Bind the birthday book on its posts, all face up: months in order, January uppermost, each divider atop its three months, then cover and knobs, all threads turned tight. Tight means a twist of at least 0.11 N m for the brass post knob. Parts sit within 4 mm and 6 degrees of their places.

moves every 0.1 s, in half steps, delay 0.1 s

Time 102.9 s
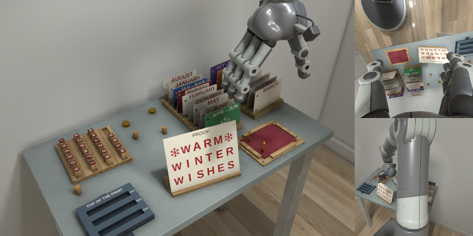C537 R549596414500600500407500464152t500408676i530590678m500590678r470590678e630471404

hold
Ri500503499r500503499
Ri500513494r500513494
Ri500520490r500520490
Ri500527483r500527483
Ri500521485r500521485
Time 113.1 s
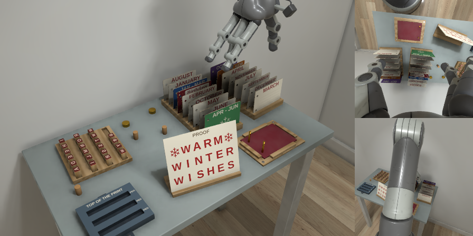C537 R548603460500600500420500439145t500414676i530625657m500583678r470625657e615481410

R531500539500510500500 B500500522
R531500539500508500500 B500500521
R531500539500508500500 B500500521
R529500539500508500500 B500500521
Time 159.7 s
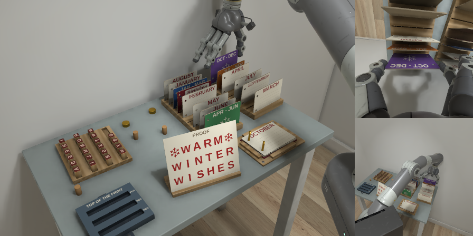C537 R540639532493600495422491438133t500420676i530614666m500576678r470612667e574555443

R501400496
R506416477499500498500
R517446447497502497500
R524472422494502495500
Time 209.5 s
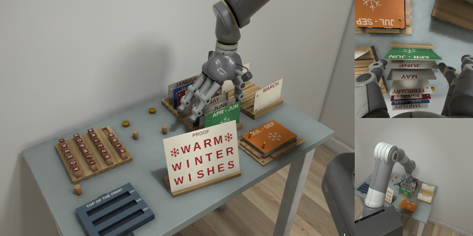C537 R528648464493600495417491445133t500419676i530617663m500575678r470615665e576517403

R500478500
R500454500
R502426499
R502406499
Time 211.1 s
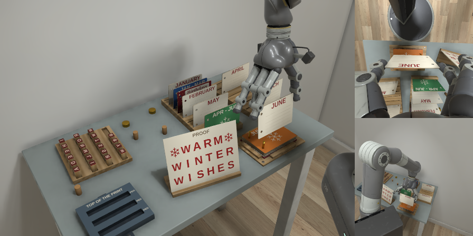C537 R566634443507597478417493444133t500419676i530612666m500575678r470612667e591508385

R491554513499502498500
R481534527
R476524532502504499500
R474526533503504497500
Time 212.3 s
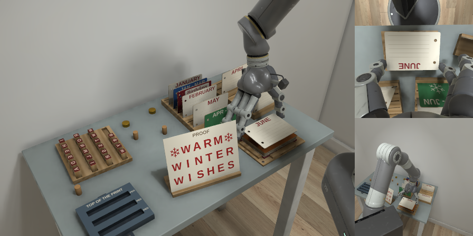C537 R559656454512597479414500448133t500419676i530612666m500575678r470612667e578518405

R501500502
R505500509
R511502515499498502500
R508504512
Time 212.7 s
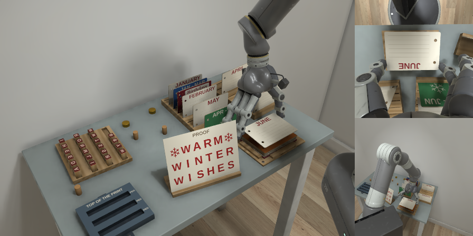C537 R560656455512597479415499448133t500419676i530612666m500575678r470612667e578518406

R502506506
R498510501
R500514500
R500524500
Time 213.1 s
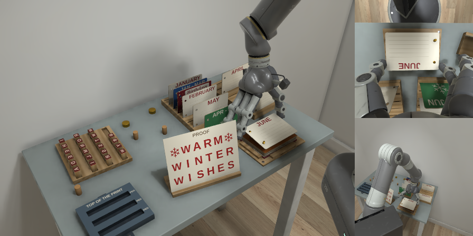C537 R560658456511597479415498447133t500419676i530612666m500575678r470612667e578519408

R500530500m500496501
R500522500t500501500m500499500
Rt500499500m500501500
Rt500498500m500502500
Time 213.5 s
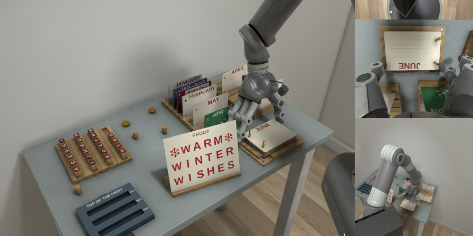C537 R560663456511597479415498447134t500419676i530612666m500576678r470612667e576521411

Rt500496500m500503500
Rt500495500m500504500
Rt500497500i500506496m500506500r500506496
Rt500499500i500509493r500509493
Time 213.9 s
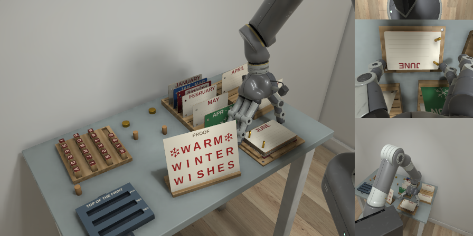C537 R560663456511597479415498447143t500414676i530612666m500580678r470612667e576521411

Ri500510493r500509493
Rt500501500i500507495
Ri500504497r500505496
Ri500501499r500504497
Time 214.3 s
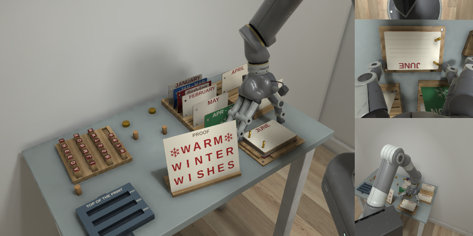C537 R560663456511597479415498447146t500414676i530624658m500584678r470622660e576521411

hold
Ri500501499
Ri500503497
R500496500
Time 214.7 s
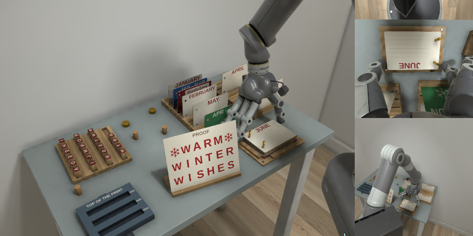C537 R560663456511597479415498447146t500414676i530622659m500584678r470624657e576521411

R500480500505500503500
R501458498508500506500
R503430495512500511500
R499410498517500514500
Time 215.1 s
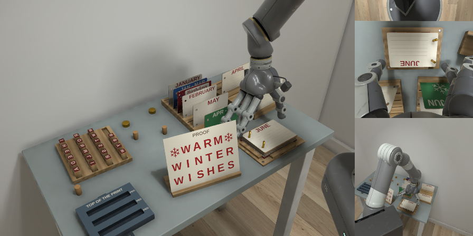C537 R560657456508598483415498447146t500414676i530622659m500584678r470624657e579518406

R489404503517500514500
R471412509515500514500
R444436521510500512500
R421460528504498507500
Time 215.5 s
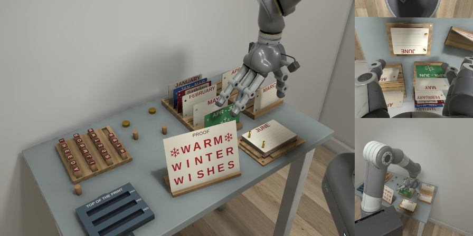C537 R556637458497600496415495447146t500414676i530622659m500584678r470624657e589509389

R406484535501498504500
R405498537499500502500
R406502535499500502500
R412506533499500504500
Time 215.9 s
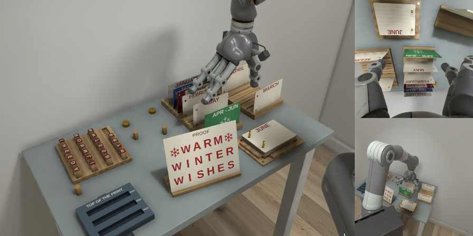C537 R536633465495600496416493446146t500414676i530622659m500584678r470624657e583512394

R437520527
R465532521
R485526513
R495512506
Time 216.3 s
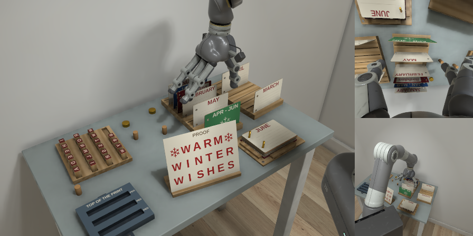C537 R523638471493600495416492446146t500414676i530622659m500584678r470624657e575517403

R501504502e507502508
R501504502
hold
R500500500
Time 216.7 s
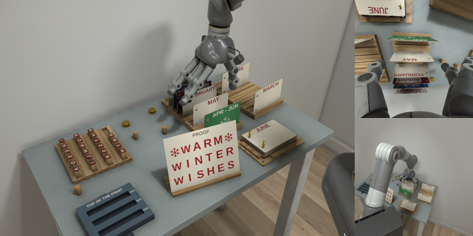C537 R523640471493600496416492446146t500414676i530622659m500584678r470624657e575518405

hold
hold
R500518500
R500534500498498501500
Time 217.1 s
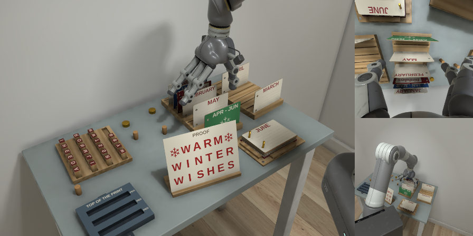C537 R523640472493600496416492446146t500414676i530622659m500584678r470624657e575518405

R500542500
R502538499
R501522498
R500508500
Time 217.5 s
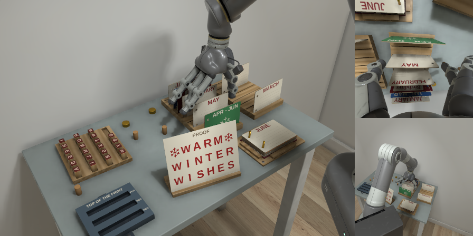C537 R523648471493600495417491446146t500414676i530622659m500584678r470624657e573521408

hold
Rt500504500i500502498m500495500
Rt500512500m500487500
hold
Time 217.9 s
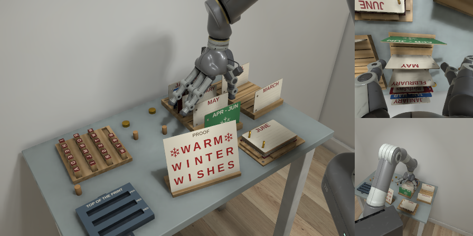C537 R523649472493600495417491446140t500417676i530622659m500580678r470624657e573521409

Rt500500501m500498501
Rt500499501i500500499m500497502r500495504
Rt500501501i500498501m500493502r500493506
Rt500504500i500498501m500494501r500492506
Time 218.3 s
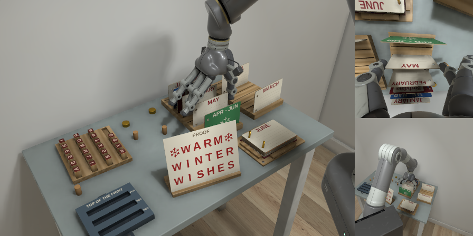C537 R523649471493600495417491446134t500419676i530619662m500577678r470622659e573521409

Rr500493505
Ri500503498r500494504
R500496500t500503501i500504497
R500478500r500498502
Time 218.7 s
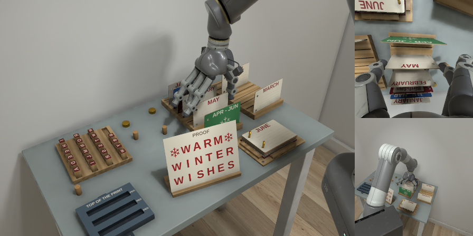C537 R523649471493600495417491446133t500420676i530614666m500576678r470613665e573521409

R500454500
R501428498
R501410498
R502400499
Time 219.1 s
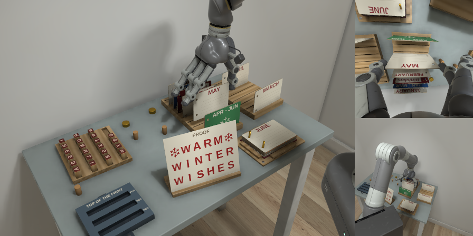C537 R523637471492600495417491446133t500419676i530617664m500576678r470612667e575518405

R507404496
R533438478494500495500
R563476460491498492500
R579504449489498491500
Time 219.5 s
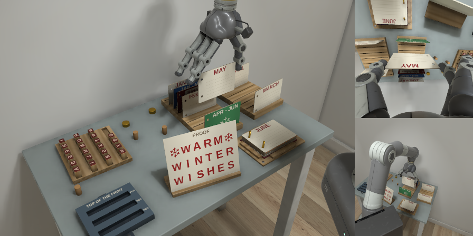C537 R528620468494600493417491446133t500419676i530617664m500576678r470612667e580513397

R582520446489498491500
R584528445489498491500
R586528445486498489500
R584528445486498489500
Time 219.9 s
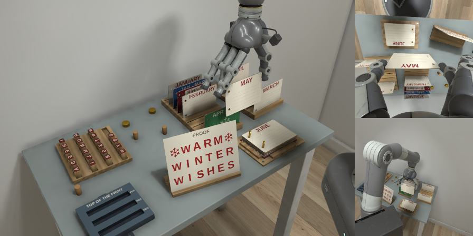C537 R547624456500599486417492445133t500419676i530617664m500576678r470612667e587509390

R582530446489500491500
R577540450489500491500
R566552457491498490500
R537564476494498493500
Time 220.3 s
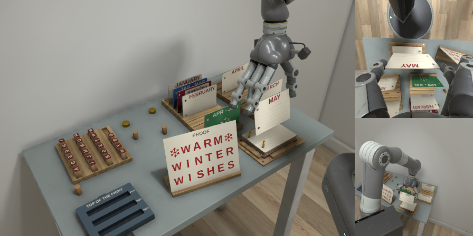C537 R564632445506597478417493445133t500419676i530617664m500576678r470612667e591508385

R508564498
R489546518499502498500
R480528529
R476524532502504499500
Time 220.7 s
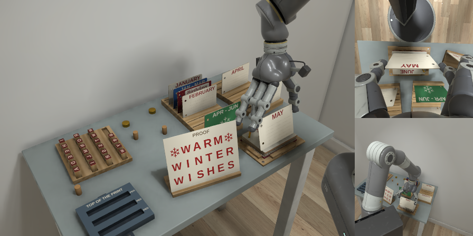C537 R565643445509597476417494445133t500419676i530617664m500576678r470612667e588510393

R476528532504504499500
R479532527503504497500
R484536522503504497500
R488540516505502496500
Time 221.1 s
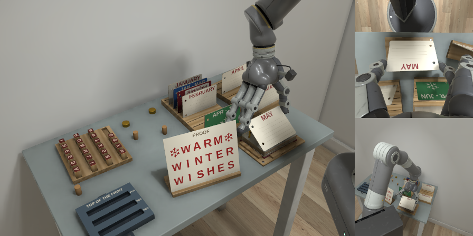C537 R560650452510597477415496448133t500419676i530617664m500576678r470612667e582514401

R493538511505500496500
R495524504503500497500
hold
hold
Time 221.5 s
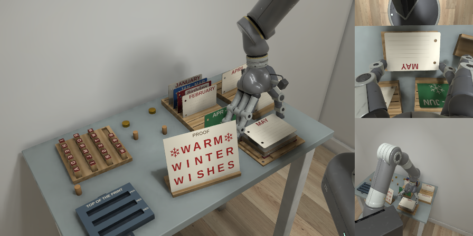C537 R559657454513597479415500448133t500419676i530617664m500576678r470612667e578518406

hold
R507500508499500502500
R513502517
R512502513
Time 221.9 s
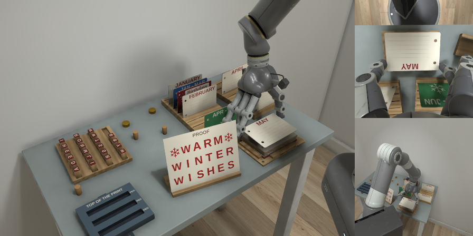C537 R560657455512597479415499448133t500419676i530617664m500576678r470612667e578518406

R503504503
R498508501
R500514500
R500524500
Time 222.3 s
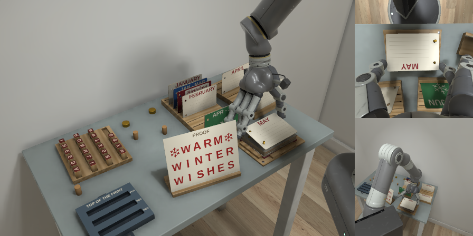C537 R561658456511597478415499448133t500420676i530617664m500576678r470612667e579519408

R500530500i500500499m500497501
R500520500t500501500m500499500
Rt500499500i500501500m500501500
Rt500497500m500502500
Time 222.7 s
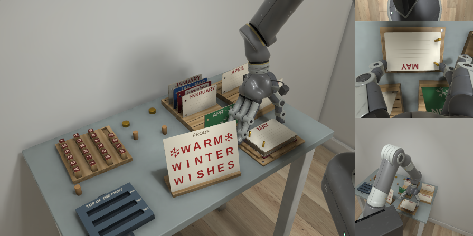C537 R561663456511597478415499448134t500419676i530613667m500577678r470612667e577521411

Rt500496500m500503500
Rt500495500m500504500
Rt500497500i500505496m500505500r500506496
Ri500506495r500509493
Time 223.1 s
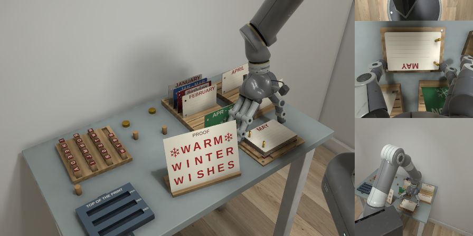C537 R561663456511597479415499448143t500415676i530616664m500581678r470613667e577521411

Ri500506495r500509493
Ri500505496
Rr500505496
Rr500504497
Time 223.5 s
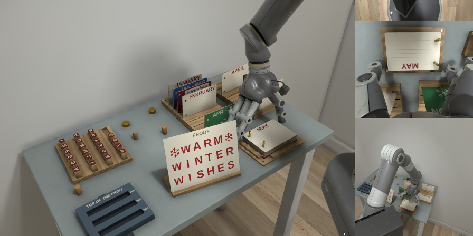C537 R561663456511597479415499448147t500414676i530624658m500584678r470622660e577521411

hold
hold
R500480500503500503500
R499456498509500508500
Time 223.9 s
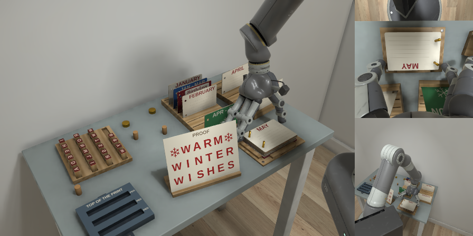C537 R561662456511597479415498448147t500414676i530624657m500584678r470624657e577521411

R501428498514500511500
R502408499517498514500
R500404515517498516500
R498412534515498514500
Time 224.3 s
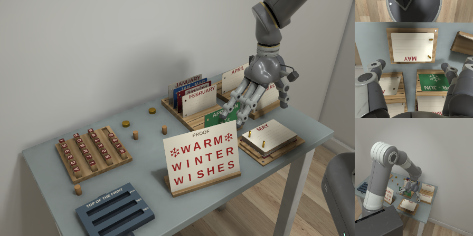C537 R561645457502599490415496447147t500414676i530624657m500584678r470624657e585512397

R490438564509496510500
R485466588504496507500
R483488601501496504500
R483498603501496502500
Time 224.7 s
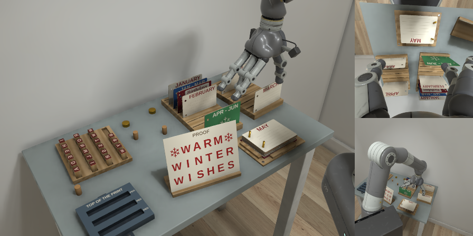C537 R558633472495600496417494444147t500414676i530624657m500584678r470624657e589510394

R483500603500496500500
R483502603501494502500
R483502603501494502500
R483502603501496502500
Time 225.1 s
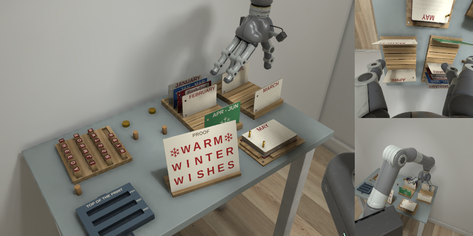C537 R554633495494600495420492441147t500414676i530624657m500584678r470624657e584519411

R482502599501496502500
R485506594501496502500
R485520569
R486532542502498501500
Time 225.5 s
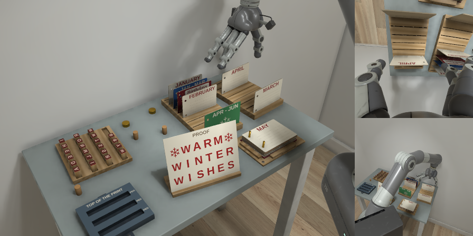C537 R551634516493600494421491439147t500414676i530624657m500584678r470624657e580533428

R491524519
R496512507
R499504502
R498504501
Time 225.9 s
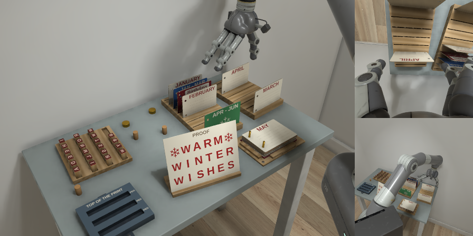C537 R549639520493600494422491438147t500414676i530624657m500584678r470624657e579539433

hold
hold
hold
R499516498
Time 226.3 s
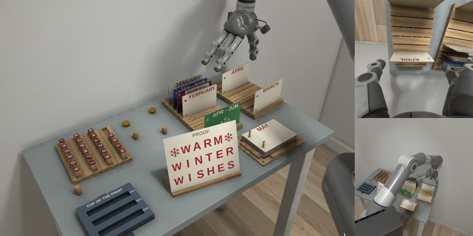C537 R549640520493600495422491438147t500414676i530624657m500584678r470624657e579539433

R500534500
R502542499
R502538499
R499524498
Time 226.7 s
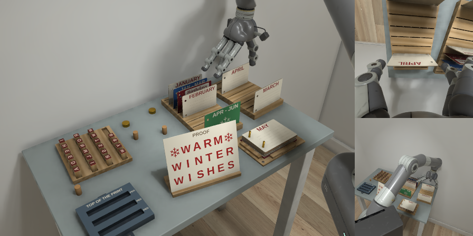C537 R549647520493600495422491438147t500414676i530624657m500584678r470624657e578541435

hold
R500498500
Rt500505500m500495500
Rt500512500m500488500
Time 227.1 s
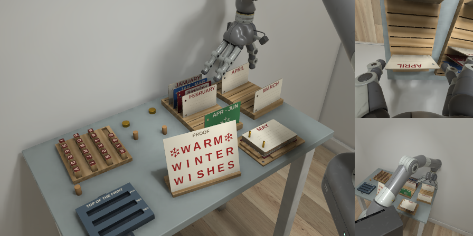C537 R549649520493600495422491438146t500414676i530624657m500583678r470624657e578542436

Rt500512500m500488500
Rm500500499
Rt500498501i500499501m500496502r500498502
Ri500496503r500494505
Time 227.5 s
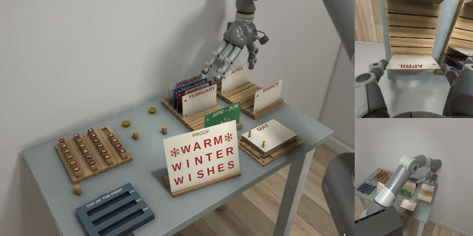C537 R549649520493600495422491438133t500422675i530624657m500579677r470624657e578542436

Rt500500501i500495504m500490502r500493506
Rt500503501i500496504m500493501r500493506
Ri500493505m500495501r500494505
Rr500496503
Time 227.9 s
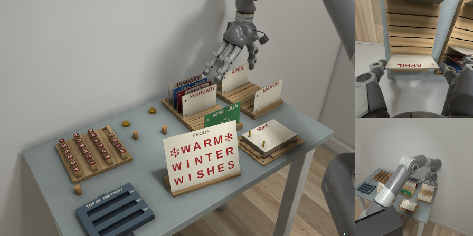C537 R549648520493600495422491438133t500419676i530619662m500575678r470617663e578542435

Rr500499500
R500496500i500497502r500500499
R500478500r500498501
R500452500
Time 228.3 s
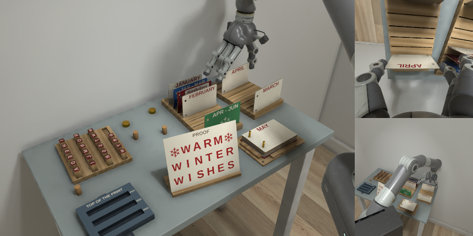C537 R549648520493600495422491438133t500419676i530613666m500575678r470614665e578542435

R500424500
R499408498
R501398496
R504402486498500499500
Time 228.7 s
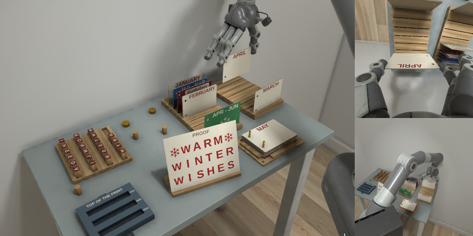C537 R549630520493600495422491438133t500419676i530612667m500575678r470612667e579537432

R511434455495500497500
R517472420492502494500
R522498399492502494500
R523510395492502494500
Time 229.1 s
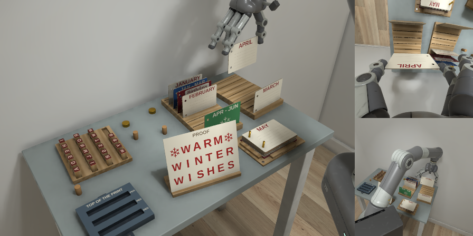C537 R552618508495600492421491439133t500419676i530612667m500575678r470612667e581528423

R525514396491504492500
R523514397491502492500
R523516395491502492500
R523516395491502492500
